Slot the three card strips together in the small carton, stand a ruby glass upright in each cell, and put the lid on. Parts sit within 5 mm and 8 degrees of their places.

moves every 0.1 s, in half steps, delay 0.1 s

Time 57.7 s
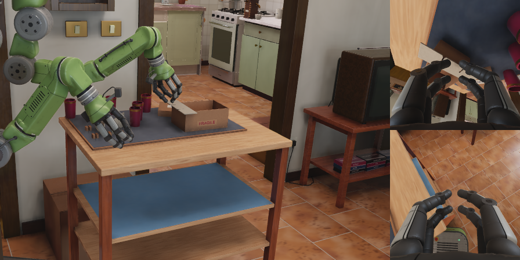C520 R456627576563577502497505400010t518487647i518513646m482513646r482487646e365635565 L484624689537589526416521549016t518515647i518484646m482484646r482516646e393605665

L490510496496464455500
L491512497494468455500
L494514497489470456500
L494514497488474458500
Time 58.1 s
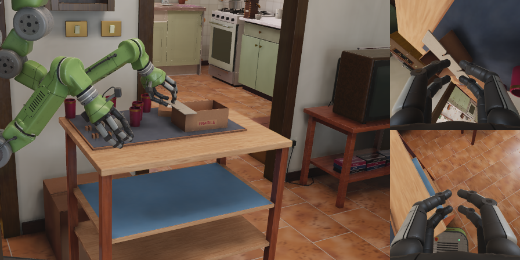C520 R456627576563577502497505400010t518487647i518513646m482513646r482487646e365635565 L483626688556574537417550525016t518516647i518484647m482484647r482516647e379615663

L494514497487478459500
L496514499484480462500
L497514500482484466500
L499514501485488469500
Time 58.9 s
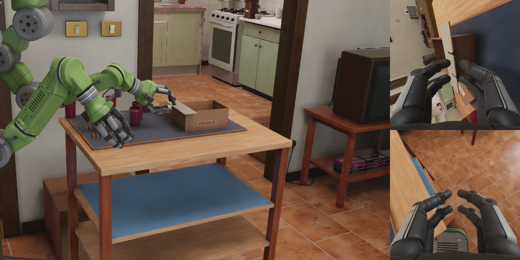C520 R456627576563577502497505400010t518487647i518513646m482513646r482487646e366635565 L483631688577549541450586491016t518516647i518484647m482484647r482516647e360624662

L500512500497494477500
L500508500498496482500
hold
L497500500500500497500
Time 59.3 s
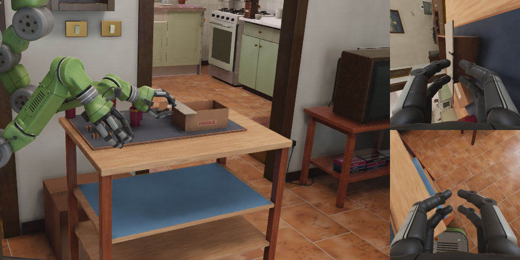C520 R456627576563577502497505400010t518487647i518513646m482513646r482487646e366635565 L483634688583536543468593484016t518516647i518484647m482484647r482516647e356627663

hold
hold
L504500504
L510500507
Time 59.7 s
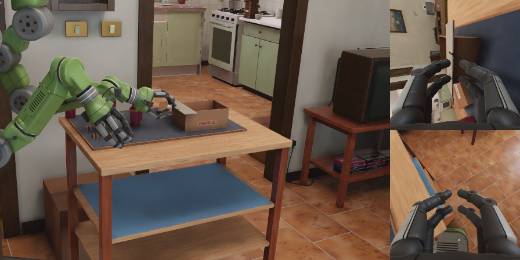C520 R456627576563577502497505400010t518487647i518513646m482513646r482487646e365635565 L483634688583535543469594484016t518516647i518484647m482484647r482516647e355627663

L514498508
L516498510
L514498508
L511498505
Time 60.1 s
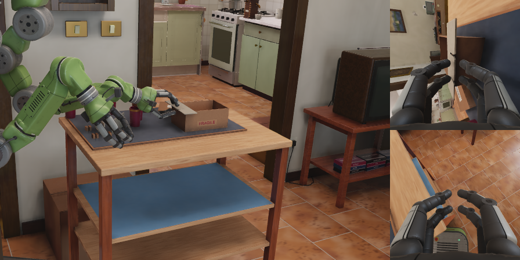C520 R456627576563577502497505400010t518487647i518513646m482513646r482487646e365635565 L486634690583535543469594484016t518516647i518484647m482484647r482516647e359628662

L506498503
hold
hold
Lt500497500i500503500m500503500r500497500
Lt500494500i500505500m500505500r500495500
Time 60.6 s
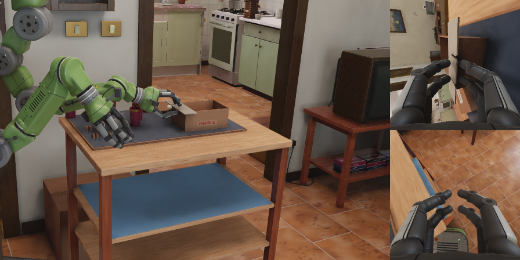C520 R456627576563577502497505400010t518487647i518513646m482513646r482487646e366635565 L488634691583535543469594484016t518516647i518484647m482484647r482516647e361628662

Li500505500m500505500r500494500
Lt500494500i500505500m500505500r500494500
Lt500494500i500505500m500505500r500494500
Li500505500m500505500r500494500
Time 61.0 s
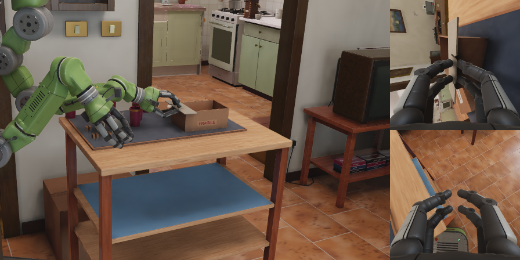C520 R456627576563577502497505400010t518487647i518513646m482513646r482487646e366635565 L488634691583535543469594484004t518508647i518489647m482490647r482510647e360628662

L499496501t500498499i500501499m500501499r500497499
L499488501t501490495i500514493m500515493r500486493
L501476501t501481489i500527484m500527484r500474484
L504468501499500501500t500475484i500535477m500536476r500467477
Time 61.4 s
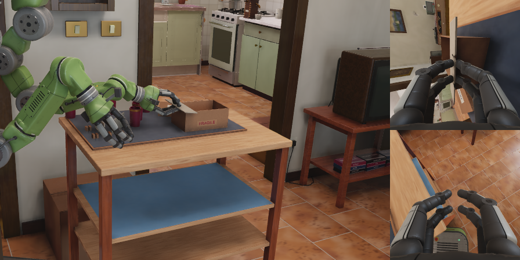C520 R456627576563577502497505400010t518487647i518513646m482513646r482487646e365635565 L488632691583535543469594484000t518506646i518491646m482492646r482506646e361628662

L507464504497500506500m500534477r500468478
L519462510490500519500t500477486
L531462514485500530500m500533478r500469479
L538464515481502537500
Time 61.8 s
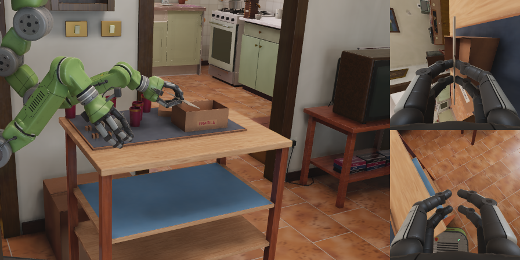C520 R456627576564577502497505400010t518487647i518513646m482513646r482487646e366635565 L492625693580545541460590480000t518504646i518492646m482493646r482505645e367625663

L541468515480504541500
L537472516480508541500
L534474516481512543500
L529478516482518541500
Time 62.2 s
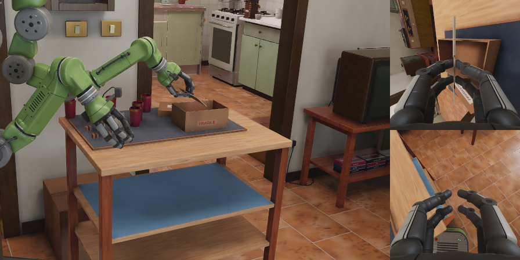C520 R456627576563577502497505400010t518487647i518513646m482513646r482487646e365635565 L501620696563572529435570470000t518504646i518492646m482493646r482505645e391613666

L524480515485522538500
L521486512488526536500
L521488512489530534500
L519492512494534533500
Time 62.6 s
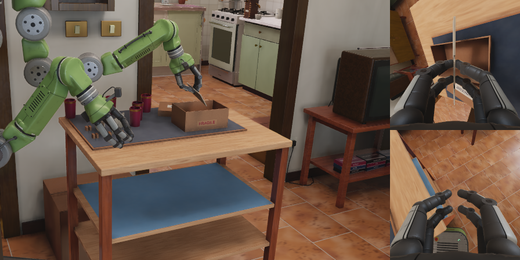C520 R456627576564577502497505400010t518487647i518513646m482513646r482487646e365635565 L506617699543589511413545478000t518504646i518492646m482493646r482505645e410596673

L517492511495534531500
L516494510498536528500
L513492510500538525500
L511494508502540524500e555452517
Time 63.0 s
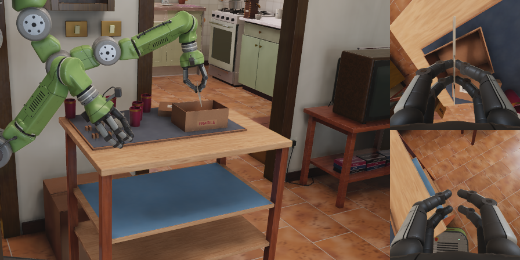C520 R456627576563577502497505400010t518487647i518513646m482513646r482487646e365635565 L509617701522598500402522502000t518504646i518492646m482493646r482505645e424581680

L511494505505540521500e554464513
L510498504505542515500e544474509
L507498504503544511500e535478506
L504500504504544510500e527486504
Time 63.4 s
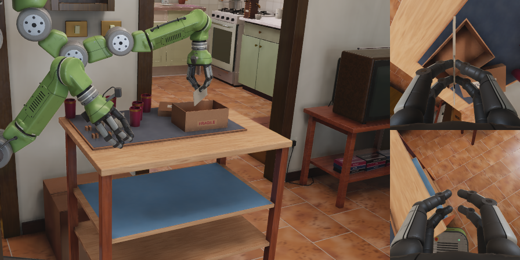C520 R456627576563577502497505400010t518487647i518513646m482513646r482487646e365636565 L512617703506600497406507534000t518504646i518492646m482493646r482505645e435573683

L504502504504544507500
L504502501504540504500
L501500501503532503500
L500502500501518501500
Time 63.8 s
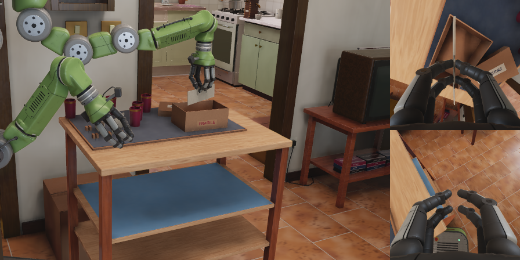C520 R456627576563577502497505400010t518487647i518513646m482513646r482487646e366636565 L513617704500600499421501562000t518504646i518492646m482493646r482505645e440570684

hold
L497500497501500499500
L496498499
hold
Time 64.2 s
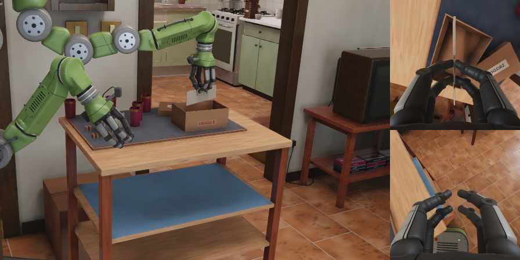C520 R456627576563577502497505400010t518487647i518513646m482513646r482487646e366636565 L513618704500600500424500566000t518504646i518492646m482493646r482505645e440570683

Lt499478486i501534477r501469480
R499498499 L497500497
R497488497 L497508497504502504500
R500476492500502500500 L496516499507504507500
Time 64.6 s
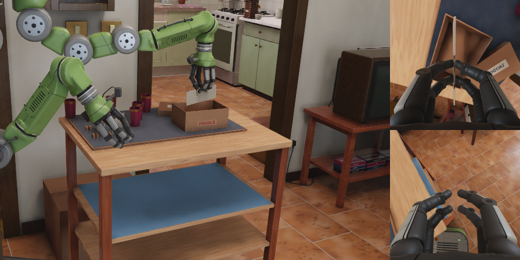C520 R456627576563577502497505400010t518487647i518513646m482513646r482487646e366636565 L513618704500600500424500566000t518504646i518492646m482493646r482505645e440571683

R510464479500506500500 L496526499506504506500
R519456463499512499500 L497536497503508503500
R529462441497518500500 L497538497501518501500
R535476429497522503500 L497538500501528499500
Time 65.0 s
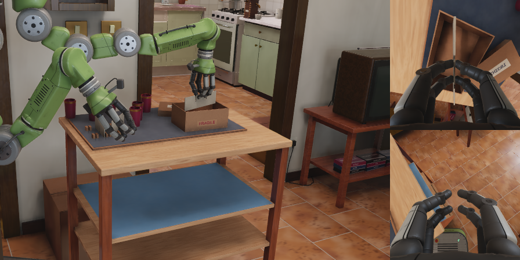C520 R460619570564577498491505401010t518487647i518513646m482513646r482487646e372632566 L513625704496600504429494570000t518504646i518492646m482493646r482505645e441573682

R535490429499524501500 L499538499501534499500
R529502439497520500500 L496538499500534500500
R516512460497512500500 L497536497500532500500
R505514480499506499500 L496538499500526500500
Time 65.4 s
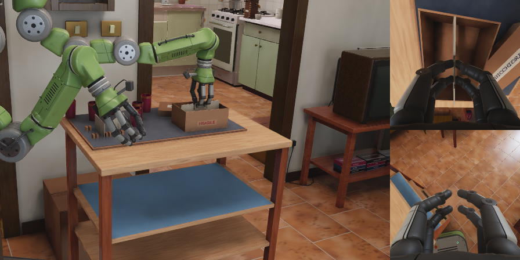C520 R467618556561578487476503403010t518487647i518513646m482513646r482487646e380629564 L513634704497600505448494585000t518504646i518492646m482493646r482505645e441581682

R500512494 L497532500501514499500
R497506500 L494526500i501534477m501534477r501470480
R497502500 L496518499
Re479476499 L497512497
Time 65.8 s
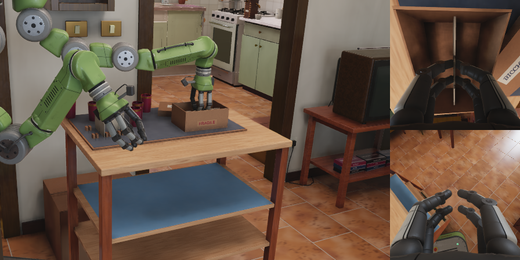C520 R467620555561578486474502403010t518487647i518513646m482513646r482487646e379630564 L513641704498600506456494590000t518504646i518492646m482493646r482505645e440586681

L499504499
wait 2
Lt500483490i501527484m501527484r501476486
Lt500494497i500510496m500510496r500491496
Lt500501500i500499500m500499500r500501500
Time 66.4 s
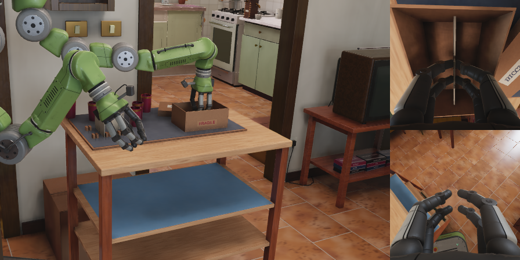C520 R467620555561578486474502403010t518487647i518513646m482513646r482487646e379630564 L513642704498600506456494590000t518505646i518492646m482493646r482506646e440586681

Lt500501500m500499500
Lt500501500i500498500m500498500r500501500
Lt500502500i500498500m500498500r500502500
Lt500506500i500495500m500495500r500506500
Lt500508500i500494500m500494500r500507500
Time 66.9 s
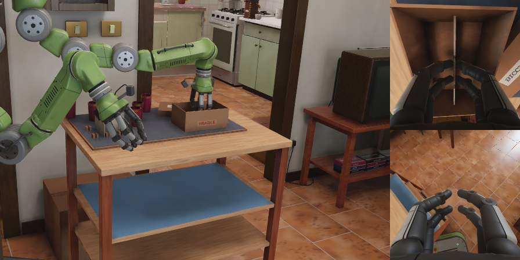C520 R467620555561578486474502403010t518487647i518513646m482513646r482487646e379630564 L513642704498600506456494590003t518508646i518489646m482490646r482508646e440587681

Lt500506501i500496501m500497501r500505501
Li500499501
hold
hold
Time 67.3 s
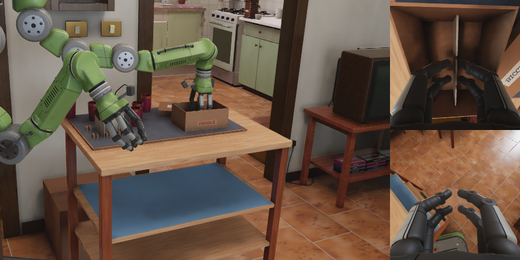C520 R467620555561578486474502403010t518487647i518513646m482513646r482487646e379630564 L513642704498600506456494590015t518515647i518485647m482485647r482514647e440587681

hold
hold
Lt500494500i500505500m500506500r500495500
L497498497
Lt500494500i500505500m500507500r500495500
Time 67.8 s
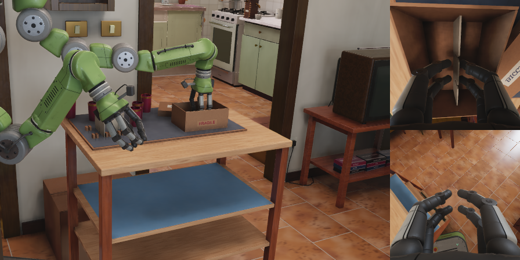C520 R467620555561578486474502403010t518487647i518513646m482513646r482487646e379630564 L513642704498600506456494590012t518514647i518486647m482487647r482514647e440587681

Lt500494500i500505500m500507499r500494500
Lt500495500i500505500r500495500
Lt500499500i500505500m500502499r500499500
Lt500490495i500514493m500516492r500486493
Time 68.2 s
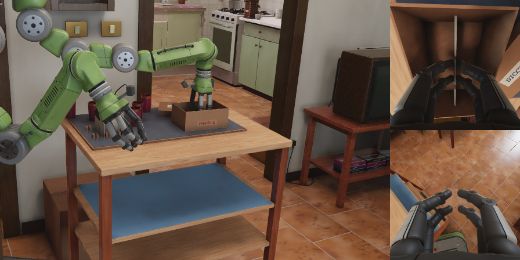C520 R467620555561578486474502403010t518487647i518513646m482513646r482487646e379630564 L513642704498600506456494590000t518507648i518491647m482492648r482508647e440587681

Lt500481489i500526484m500529483r500473484
Lt500474483i500534475m500537474r500464475
Li500533477m500535476r500465476
L497494500t500476485
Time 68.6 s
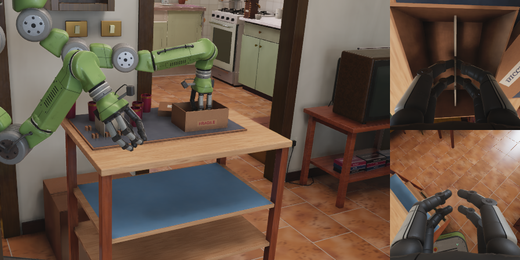C520 R467620555561578486474502403010t518487647i518513646m482513646r482487646e379630564 L513643704498600506456494590000t518506646i518493646m482494646r482507646e440587681

L497488500r500466477
L496486499
L497490497
L497498497
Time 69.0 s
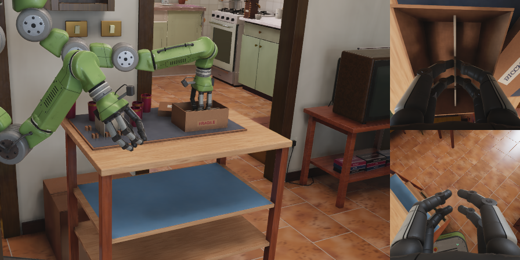C520 R467620555561578486474502403010t518487647i518513646m482513646r482487646e379630564 L513641704498600506456494589000t518506646i518493646m482494646r482507646e440586681

L497506497
L496510499
L497508500
L497504500
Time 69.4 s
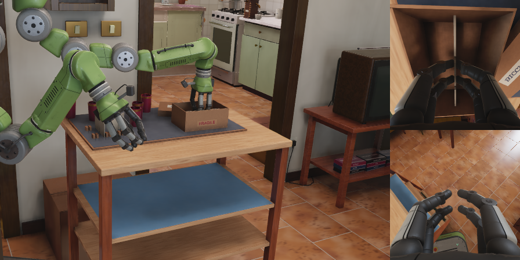C520 R467620555561578486474502403010t518487647i518513646m482513646r482487646e379630564 L513642704498600506456494590000t518506646i518493646m482494646r482507646e440587681

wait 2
Lt500487493i500518490m500519490r500481490
Lt501500500i500501500m500501500r500499500
Lt500501500i500499500m500499500r500501500
Lt500501500i500499500m500499500r500501500
Lt500501499i500499499m500499499r500501499
Lt500502499i500498499m500498499r500502499
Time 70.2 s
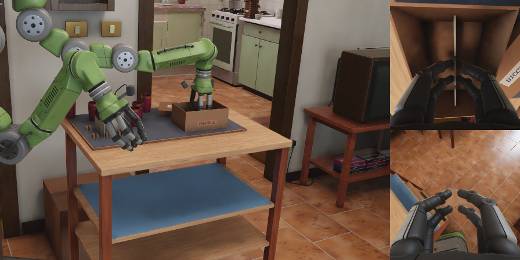C520 R467620555561578486474502403010t518487647i518513646m482513646r482487646e379630564 L513643704498600506456494590002t518508647i518491647m482492647r482509647e440587681

Lt500507500i500494500m500492500r500506500
Lr500506500
Lm500495501r500504501
Lt500501500m500499500
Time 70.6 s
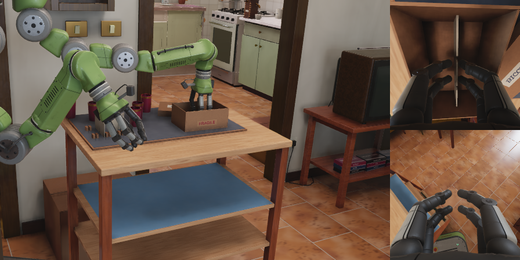C520 R467620555561578486474502403010t518487647i518513646m482513646r482487646e379630564 L513643704498600506456494590013t518514646i518486646m482486647r482514646e440587681

hold
hold
hold
hold
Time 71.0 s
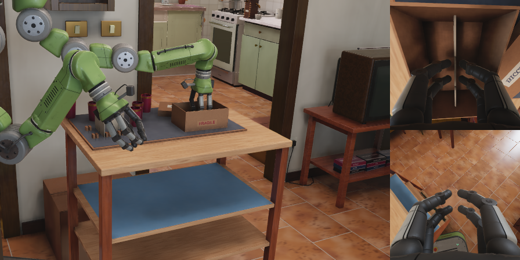C520 R467620555561578486474502403010t518487647i518513646m482513646r482487646e379630564 L513643704498600506456494589014t518515646i518485646m482485647r482515647e440587681

hold
hold
L497494497
L497492497
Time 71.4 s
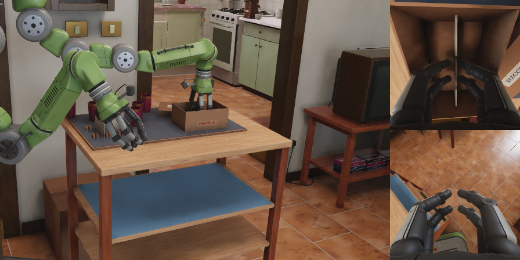C520 R467620555561578486474502403010t518487647i518513646m482513646r482487646e379630564 L513643704498600506456494589014t518515646i518485646m482485647r482515647e440587681

L497490500
L497490500
hold
L497496497
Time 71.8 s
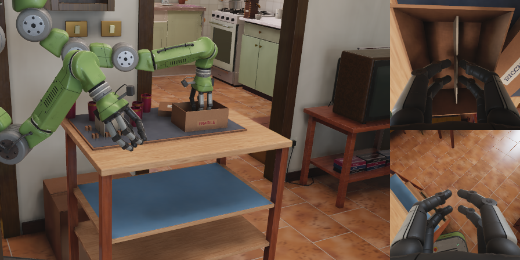C520 R467620555561578486474502403010t518487647i518513646m482513646r482487646e379630564 L513641704498600506456494589014t518515646i518485646m482485647r482515647e440586681

hold
hold
hold
hold
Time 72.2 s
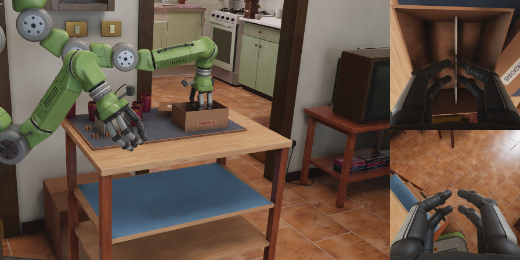C520 R467620555561578486474502403010t518487647i518513646m482513646r482487646e379630564 L513641704498600506456494589014t518515646i518485646m482485647r482515647e440586681

R499494499 L496492499
R499484499e503484500 L496484499e503482503
R497474500e501472501 L497472500e504468501
R496464499e503464500 L499460499e504460501
R496454499e508458500 L497452497e504458501
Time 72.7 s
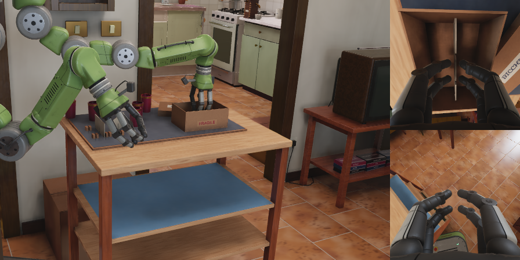C520 R468617555561578486474502403010t518487647i518513646m482513646r482487646e379627564 L513638704498600506456494590014t518515646i518485646m482485647r482515647e440583681

R499450499e508454500 L497448497e504454501
R499454499e506454500 L496452499e501454501
R499454499e503454500 L496454499e501452501
R499454499e503454500 L496456499e503454503
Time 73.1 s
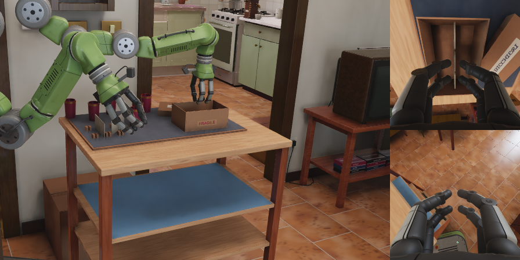C520 R467607555561578486474502403010t518487647i518513646m482513646r482487646e380618564 L513627704498600506456494590014t518515646i518485646m482485647r482515647e440573681

R497456500e503456500 L497456500e504456501
R497458500e503458500 L497454500e504456501
R499458499e503458500 L496454499e504456501
R497458497e503456500 L497456497e503456500
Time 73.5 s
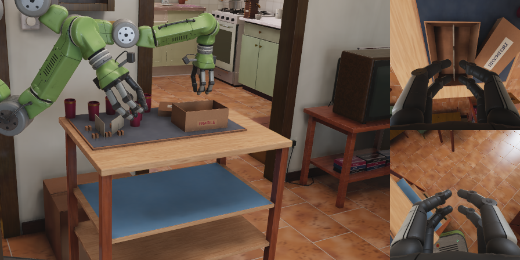C520 R467597555561578486474502403010t518487647i518513646m482513646r482487646e380608564 L513618704498600506456494590014t518515646i518485646m482485647r482515647e440564682

R497458497e503458500 L497458497e503456500
R497458500e503458500 L496458499e501456501
R497458500e503458500 L496458499e501456501
R499458499e503458500 L497456500e504456501
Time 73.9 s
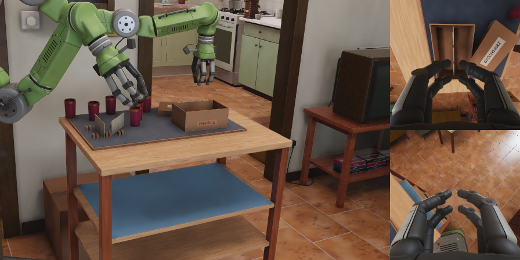C520 R467588555561578486474502403010t518487647i518513646m482513646r482487646e380599564 L513609704498600506456494590014t518515646i518485646m482485647r482515647e440555681

R497458497e503458500 L496456499e504456501
R496456499e503456500 L497456497e503456500
R497460500e500458500 L497460497e503458500
R499472499e497466500 L496468499e501462501
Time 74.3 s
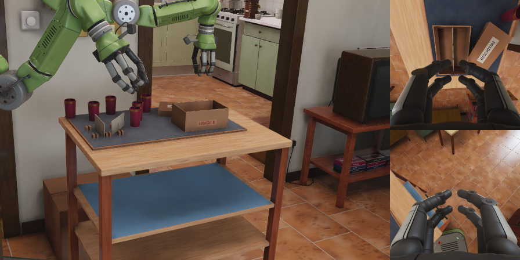C520 R467579555561578486474502403010t518487647i518513646m482513646r482487646e380590564 L513600704498600506456494589014t518515646i518485646m482485647r482515647e440545681

R497484497e497478500 L496480499e501474501
Le503488500
hold
hold
